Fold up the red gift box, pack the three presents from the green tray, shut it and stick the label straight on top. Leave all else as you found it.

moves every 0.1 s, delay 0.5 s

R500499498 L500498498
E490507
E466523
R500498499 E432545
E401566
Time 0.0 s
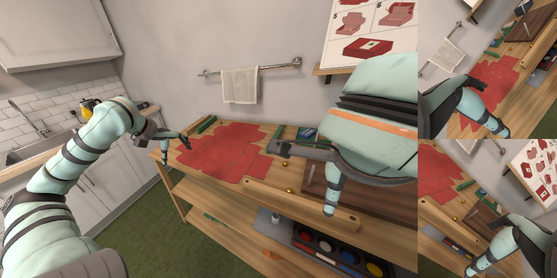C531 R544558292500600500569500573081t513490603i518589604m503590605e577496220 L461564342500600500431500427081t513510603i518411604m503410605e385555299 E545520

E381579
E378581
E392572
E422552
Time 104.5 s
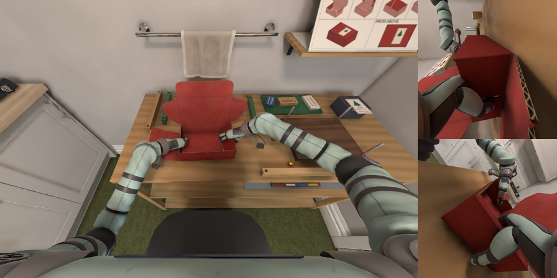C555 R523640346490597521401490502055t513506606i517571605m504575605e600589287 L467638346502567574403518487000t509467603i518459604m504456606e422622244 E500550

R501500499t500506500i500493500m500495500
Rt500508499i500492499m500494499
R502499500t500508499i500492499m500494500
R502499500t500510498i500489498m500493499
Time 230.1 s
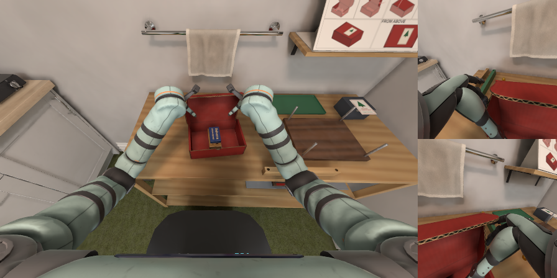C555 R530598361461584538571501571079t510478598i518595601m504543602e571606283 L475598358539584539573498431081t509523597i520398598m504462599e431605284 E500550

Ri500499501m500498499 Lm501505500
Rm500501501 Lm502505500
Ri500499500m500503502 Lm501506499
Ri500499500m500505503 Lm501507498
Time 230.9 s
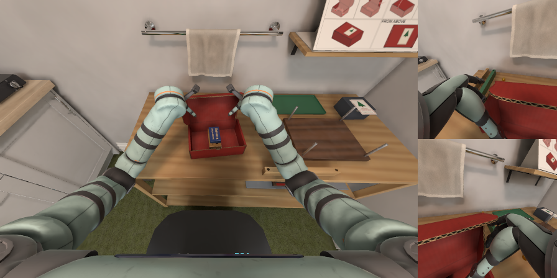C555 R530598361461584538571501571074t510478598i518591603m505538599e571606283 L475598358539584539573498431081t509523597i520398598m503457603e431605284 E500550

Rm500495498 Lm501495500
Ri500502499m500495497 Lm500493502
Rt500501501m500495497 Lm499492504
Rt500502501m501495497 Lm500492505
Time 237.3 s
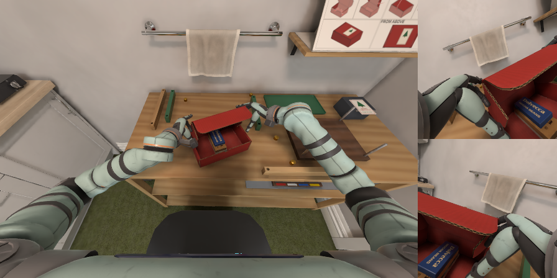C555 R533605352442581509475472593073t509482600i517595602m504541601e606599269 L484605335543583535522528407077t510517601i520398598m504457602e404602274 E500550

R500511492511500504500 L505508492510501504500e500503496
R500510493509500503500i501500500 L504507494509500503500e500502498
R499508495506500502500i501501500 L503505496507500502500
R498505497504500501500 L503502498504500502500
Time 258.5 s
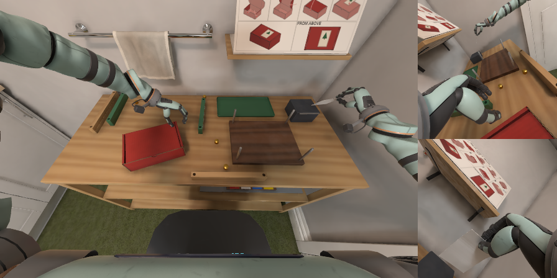C555 R627587362498562579499421562000t513532603i518540605m503543605e631575240 L468605344514597478407504463034t512484605i518437605m503437606e418514301 E500550

R449497480503497501500
R449498480503497500500e492517500
R450497481503497500500t500507498i499493498m500496498e491518503
R450497481503497500500e488521506
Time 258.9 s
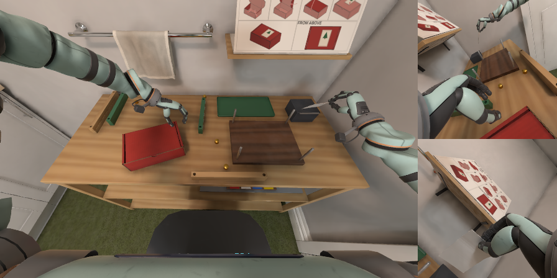C555 R609584351495558581497419558000t513532603i518540605m504543605e631576231 L468605344514596477407504463034t512484605i518437605m503437606e418514301 E500550

R449499483503497500500e485524510
R449500486503497500500e482527514
R448503491503496501500e478529520
R448506497503495501500e474530523
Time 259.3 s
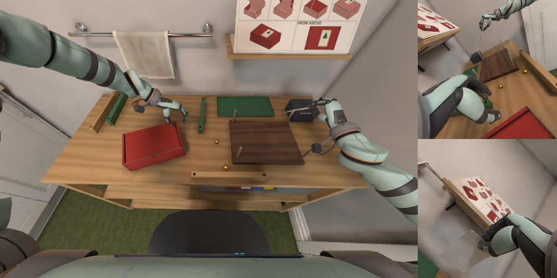C555 R587583343492555583495416554000t513532604i518540605m504543605e628584230 L468605344514597478407504463034t512484605i518437605m503437606e418513301 E500550

R448507500502495500500e471528525
R448508501502495500500e468526524
R447508501502494501500t501508497e466524522
R447508501502494501500e464521521
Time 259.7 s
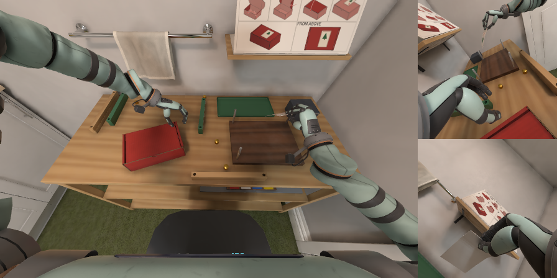C555 R562584335488550586493413550000t513532604i518540605m504542605e619598236 L468606345514597478407504463034t512484605i518437605m503437606e419514301 E500550

R448508501502495500500e464518519
R448509501502495500500e463515518
R448509501502494501500e463513517
R448509502502494501500e463510516
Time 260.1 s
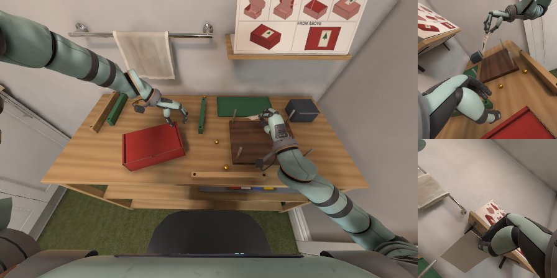C555 R539587335482547587491411546000t513532604i518540605m504542605e604611245 L468606344514597478407504463034t512484605i518437605m503437606e419514301 E500550

R448509502501495500500e463507515
R452508501501495500500e466504513
R471505500e480502508
R491502499e494500504
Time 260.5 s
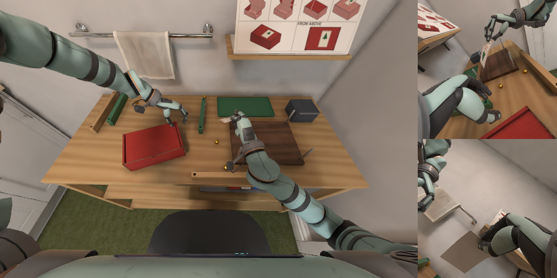C555 R518590336477544587489410542000t513532604i518540605m504542605e591617251 L468606344514597478407504463034t512484605i518437605m503437606e419514301 E500550

R500500500
hold
B500501500
R501499499 B499508500
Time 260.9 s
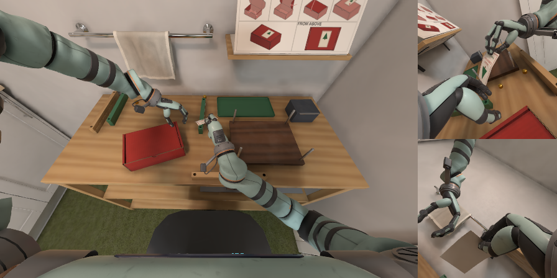C555 R496594336470541586487409539000t513532604i518540605m504542605e575620257 L468606344514597478407505463034t512484605i518437605m503437606e419514301 E500550

R500499499501500500500 B498520500
B498534500
L493499498 B497546500
B496554500
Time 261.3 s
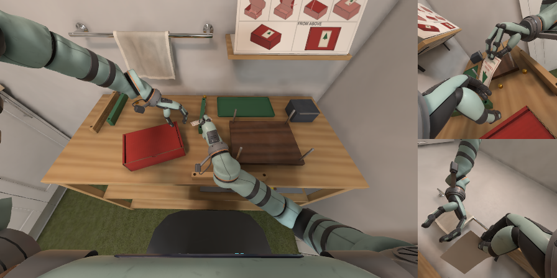C555 R493595336469541586487409539000t513532604i518540605m504542605e573620258 L468606344514597478407505463034t512484605i518437605m503437606e419514301 E500550

B496558500
B496558501
B496555501
B496547500
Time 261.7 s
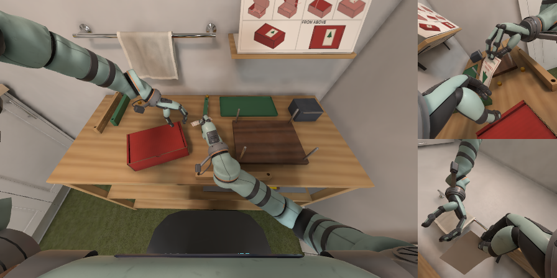C555 R492595336469540586487409538000t513532604i518540605m504542605e570620257 L467605344513597478407504463034t512484605i518437605m503437606e415514300 E500550

B497536500
B498524500
hold
hold
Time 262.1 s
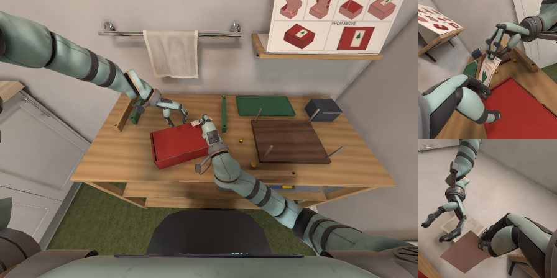C555 R494595336469541586486409538000t513532604i518540605m504542605e572620257 L469606344514596478407505463034t512484605i518437605m503437606e417514300 E500550

hold
hold
hold
hold
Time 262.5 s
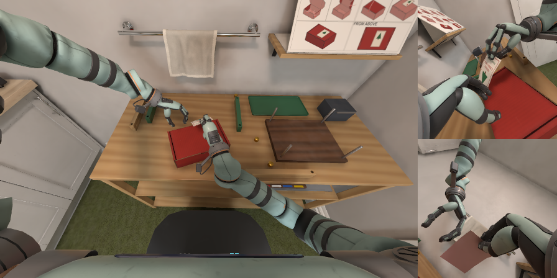C555 R495595336469541586486409538000t513532604i518540605m504542605e576620258 L470606345514596478407505463034t512484605i518437605m503437606e422514301 E500550

hold
hold
hold
R502513499499501503500
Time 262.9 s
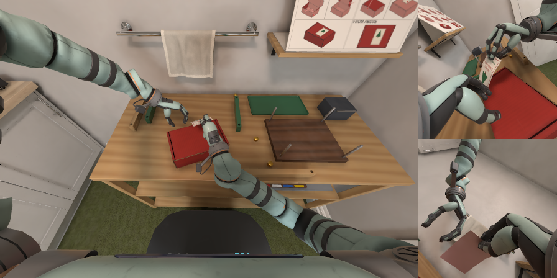C555 R493595336469541586487409538000t513532604i518540605m504542605e572620257 L468605344513597478407504463034t512484605i518437605m503437606e418514300 E500550

R501528499498503505500
R500532498498503506500e493506483
R500531498498503506500e494504488
R501526497
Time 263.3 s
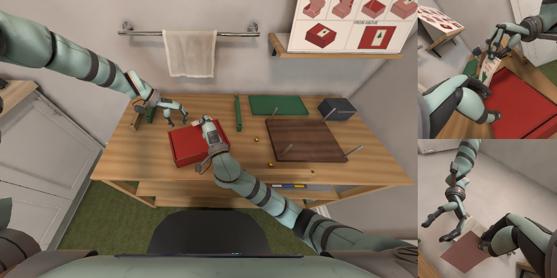C555 R493595336469541586486409538000t513532604i518540605m504542605e574620257 L468606344514596478407505463034t512484605i518437605m503437606e419514301 E500550

R502520496499501501500
R502516496497500500500
R502514495494499499500
R502512495490499497500
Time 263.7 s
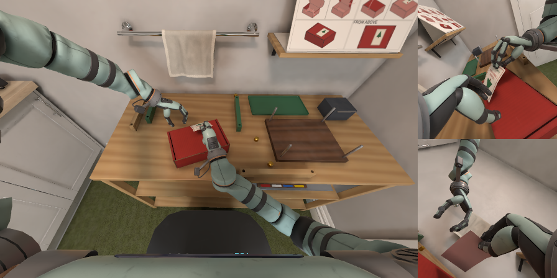C555 R493605336469541586494409541000t513532604i518540605m504542605e571623252 L468606344514597478407505463034t512484605i518437605m503437606e419514301 E500550

R502510496488499496500 L503500499
R501509496488498496500 L517510503e505515508
R501508497490498497500t502508498 L533521507e510528514
R501504499494499498500 L539526506e514533516
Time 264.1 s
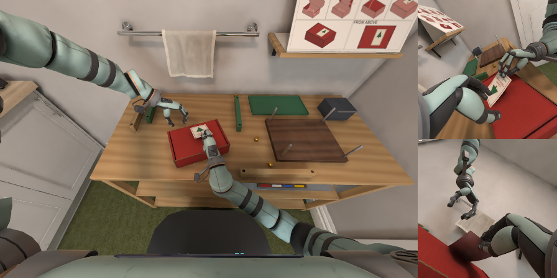C555 R494615335470542585497410543000t513532604i518540605m504542605e571623248 L468606344514597478407505463034t512484605i518437605m503437606e419514301 E500550

L539526501e519530514
L532523496e518523510
L523521493501499500500e513519507
L513516494e507516505
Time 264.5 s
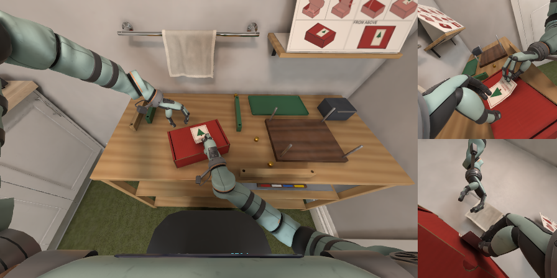C555 R494621333470557577491419557000t513532604i518540605m504542605e572624246 L471608345514596478407504463034t512484605i518437605m503437606e420516302 E500550

L506512495e502513503
L502506497500500500500
hold
R501499499
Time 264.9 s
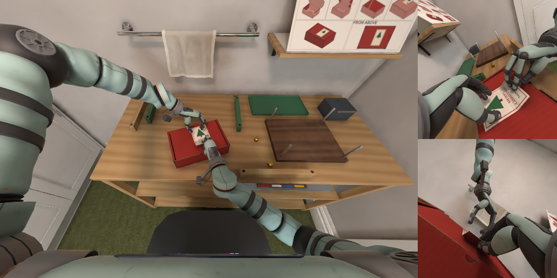C555 R494623333471562573489422562000t513532604i518540605m504542605e572624246 L487619347513596477407504463034t512484605i518437605m503437606e427528308 E500550

Lt501500500m500498501
hold
hold
R502499499
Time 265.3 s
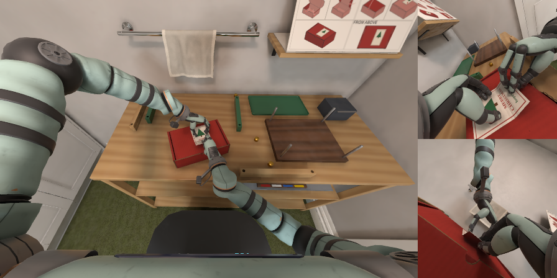C555 R494622333471561573489422561000t513531604i518540605m504542605e572624247 L491624346513597478407504462034t512484605i518437605m503438605e429532309 E500550

R502499500
Lm500497501
R502499500 Lt502500499
hold
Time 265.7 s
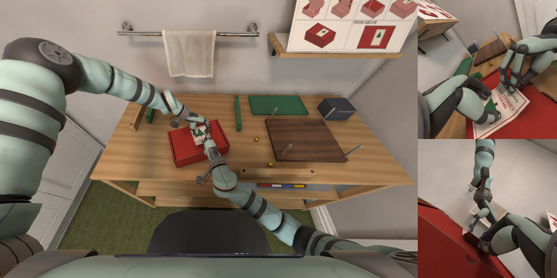C555 R495623333471561573489422561000t513531604i518540605m504542605e572624247 L491624346513597478407504462034t512484605i518437605m503438605e429532309 E500550

Lt502500500m500497502
R501498501500501500500t500505499i499497499m500498499
R501496502t499500500i500501500m500499500
R500495503t500499500m500501500
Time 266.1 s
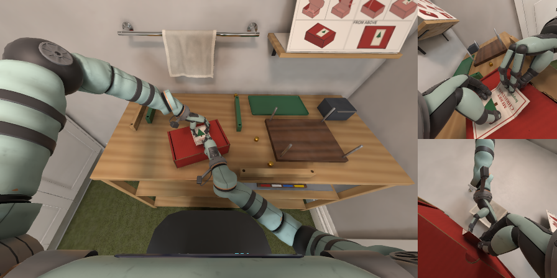C555 R495623333471561573489422561000t514531604i518540605m504542605e572624247 L491624346513597478407504462034t512484604i518437605m503438605e429532310 E500550

R500495502t500498500i500502501m500502500
R501495501499500500500t500498500i500503501m500503500 Lt500500501
R502495498497500500500t500498500i500505501m500504500 Lm500496503
R503496495494499499500t499492499i500514501m500510500 Lm500495503
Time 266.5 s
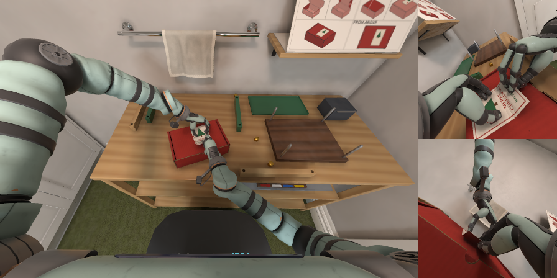C555 R495622334471561573490422561000t514531605i518540605m504542605e572624247 L491624346514597478407505462034t514484604i518437605m503438604e429532310 E500550

R504496492491497499500t498489499i500517501m500512501 Lt499500500
R505496490489496500500t498489498
R505495488487495500500t498491498i500508499e511496507 Lm499495502
R504495489486495500500t499493499e511495509 Lt498501500
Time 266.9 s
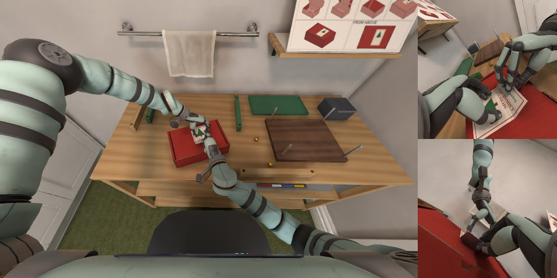C555 R495621334471563573490423563002t514528605i518541605m504544605e571624247 L491624346514597478408505462034t514484605i518437605m504438605e429532309 E500550

R504495490484495501500e509496510 Lt498501500m498495502
R503495491487495501500t501499501 Lt497501500
Rt501505501 Lm498496502
Rt501508501 Lm498496502
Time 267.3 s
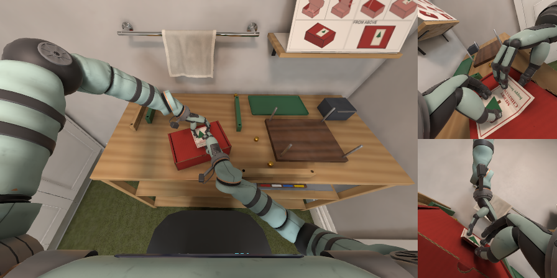C555 R496621331469572562486432572025t513519604i518556606m504556606e573623248 L491624345514596478407505463034t514484605i518437605m505437605e429532309 E500550

R500499501499500500500 Lm497496502
Lt497502499
Rt500502500
hold
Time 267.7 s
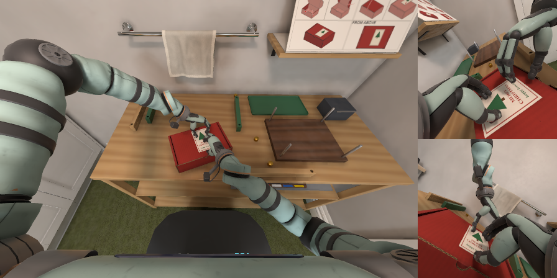C555 R497620327465582545481447583031t512514604i518557605m504556606e577621253 L491624346514597478407505463034t513484605i518437605m504437605e428532310 E500550

R501500497 L498504500t499501500
R513502483497495499500 L499501500499499501500m498497502
R525506469494490498500 L499498501499497501500t501500500
R526514467494490498500 L498497505t502499500
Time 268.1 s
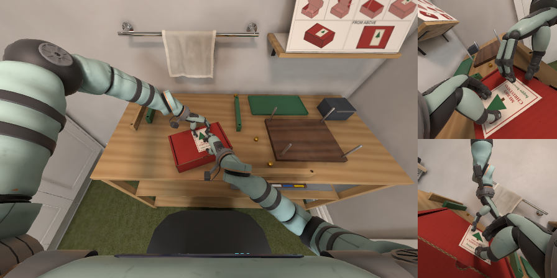C555 R497620328465583544481448583023t513521604i518557605m504556606e577621253 L491624346514597478407505463035t512484604i518437605m504436605e428532310 E500550

R520521474496493499500 L497497508
R509524488499496500500 L497499506m499500500
R500522500502498500500 L498502502m500501499
R498514503 L498503500
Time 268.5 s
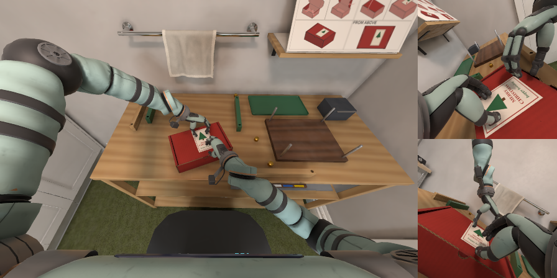C555 R501621322464584540476451584023t513521604i518557605m504556606e582621251 L491623345515596478408505462037t511486604i518437605m503436606e429532309 E500550

L499503499m501502499
Rm499503500 L499503498
L500503496500500501500m501503499
Rm499504500 L503502489m501504500
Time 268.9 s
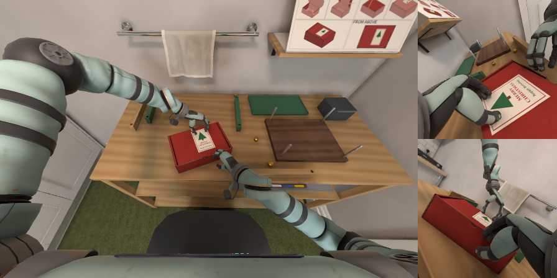C555 R507630314461586533468454583023t513521604i518557605m504556606e595617243 L490623348514596478408504460037t512485604i518437605m502434607e429532309 E500550

L505502482
Rm499505501 L506502479t500498500i500501500m501500501
Rm499506501 L507501479t501490499i500506499m501501500
Rm500506502 L507501479t501484497i500511498m500502500
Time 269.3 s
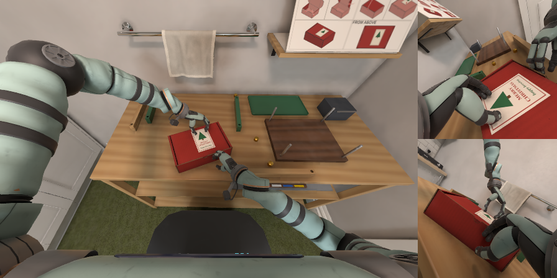C555 R507633315461586534468453582022t513521604i518557605m504554605e595617242 L490624348514597478408505460036t512485604i518437605m502434605e429533310 E500550

L508501478i500509499
Rm500505502 L508501477t500507501i500495501m500497502
L507501477
L507501477m500494502
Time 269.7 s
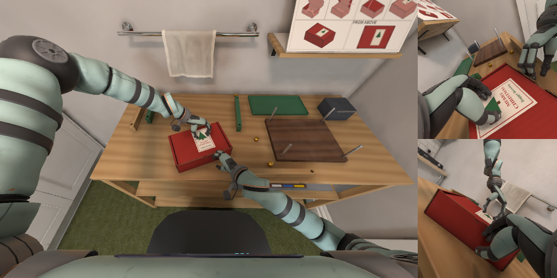C555 R507633315461586534468453582022t513521604i518557605m503555604e595617242 L492624342514597479408504460033t512484604i518437605m503439604e428531309 E500550

L507501480m500494502
L504501487m500495502
Lm500496502
L500501497m500496502
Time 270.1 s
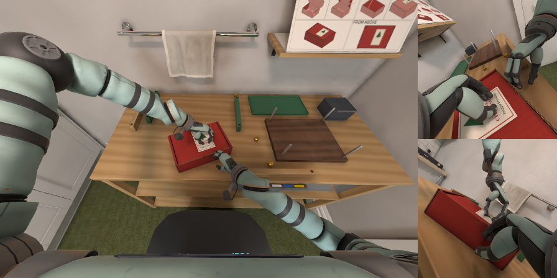C555 R507633315461586534468453582023t513521604i518557605m503557605e595617242 L496624333514597479408504460021t513475603i518443605m503441604e426530309 E500550

Rm501504500
R501496500 L498499498
R511485498498500499500e514491508 L492485497
R522474496496499498500m500503501 L484471497m500499501
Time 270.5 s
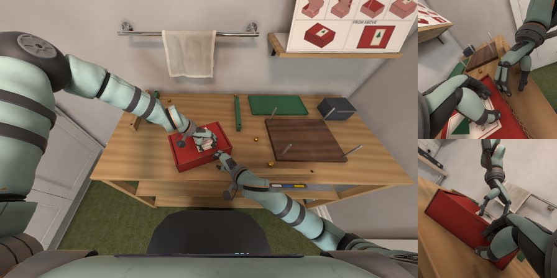C555 R508633315461586534468453582023t513521604i518557605m503557606e595617242 L498624327514597479408504460034t513484604i518437605m503437605e426530308 E500550

R528470498494499498500m500499500 L473469495m500502499
R530470502493499498500m500497500 L463474493m500503499
R531472510494498497500 L457478493m500503499
R532476516495498497500m500498500 L454480494
R533478520495499498500 L453480495
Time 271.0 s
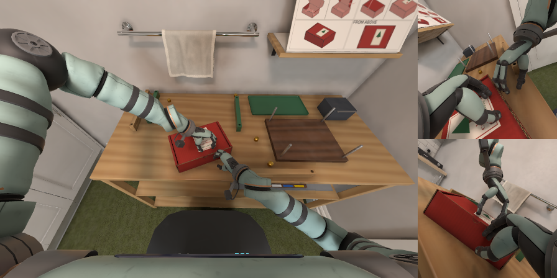C555 R510630314462586533468454583024t513521604i518557605m504560605e597615243 L497622326514597478408504460036t513484604i518437605m503434606e425527307 E500550

R532478521496499498500 L457481494
R532478521496498498500 L474488495
R530480519496498499500 L491495498
R520488513 L499498499
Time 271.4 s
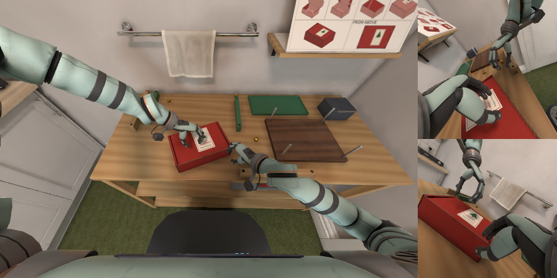C555 R523618316464590524464463586024t513521604i518557605m504558606e611603251 L482611324514597479408504460035t513484604i518437605m503436606e413516300 E500550

hold
hold
R499498498
hold
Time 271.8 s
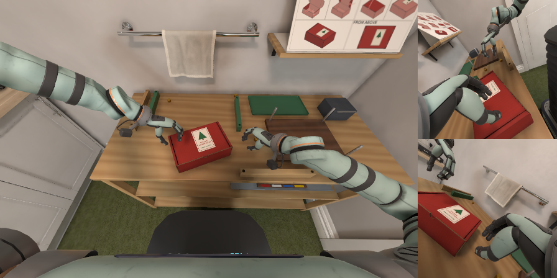C555 R538609325467593517461470587023t513521604i518557605m504557606e624584258 L466604322514597478408505460035t513484604i518437605m503437606e403509290 E500550

hold
R499499499
R498499498
hold
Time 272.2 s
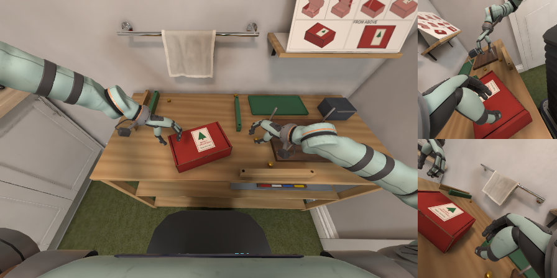C555 R542606328466593514460472587023t513521604i518557605m504557606e626577258 L465604322514597478408504460035t513484604i518437605m503437606e403509290 E500550

R499499499
hold
hold
hold
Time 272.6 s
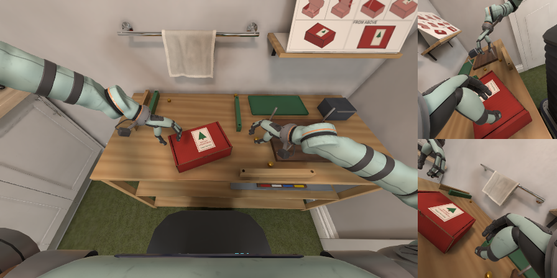C555 R542606328466593515460472587023t513521604i518557605m504557606e626577259 L465604322514597478408504460035t513484604i518437605m503437606e403509290 E500550

hold
hold
hold
hold
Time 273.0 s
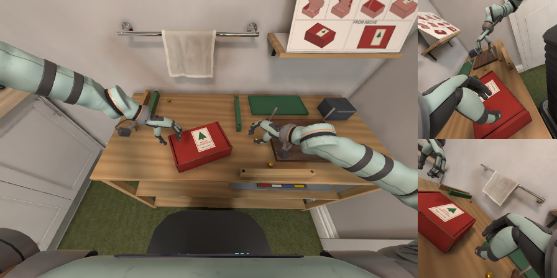C555 R542606328467593515460472587023t513521604i518557605m504557606e626578259 L465604322514597478408504460035t513484604i518437605m503437606e403509290 E500550

hold
hold
hold
hold
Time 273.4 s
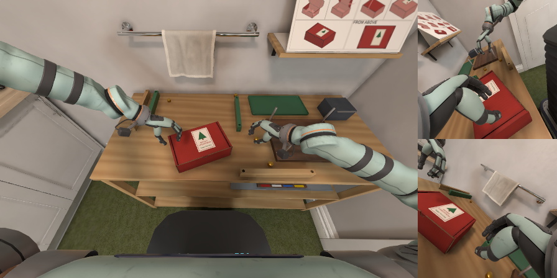C555 R542606328467593515460472587023t513521604i518557605m504557606e626578259 L465604322514597478408504460035t513484604i518437605m503437606e403509290 E500550

done
